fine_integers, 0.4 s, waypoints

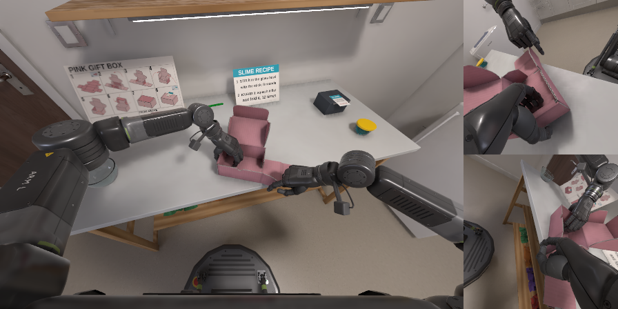R 335 -196 823, 0 0 -100, 38 92 0, 0, tips 33 78 95, 29 110 121, 5 40 64, -10 37 59, -22 37 54. L 469 22 821, 2 10 -99, 22 97 11, 52, tips 15 -13 124, 21 -81 125, 4 -81 125, -13 -81 121, -27 -83 109. Base. Head 0 48. Camera 107 0 1331, 61 0 -79, 0 -100 0
33472,-19554,82316,6130,30787,-58,0,3303,7802,9463,2900,11023,12110,547,4039,6420,-999,3742,5864,-2164,3726,5436,46894,2182,82080,3530,31046,1660,5213,1513,-1337,12419,2120,-8051,12521,368,-8051,12522,-1272,-8096,12131,-2701,-8286,10875,0,0,0,15,8303

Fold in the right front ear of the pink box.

36290,-21277,82439,6127,30793,-43,0,3352,7866,9481,2831,11081,12087,547,4040,6410,-1006,3750,5835,-2207,3747,5533,46722,2375,80750,3707,30981,2037,5975,1521,-1348,12421,2144,-9339,12470,327,-8251,12608,-1268,-8103,12127,-2698,-8291,10872,1,-6,2,41,8324
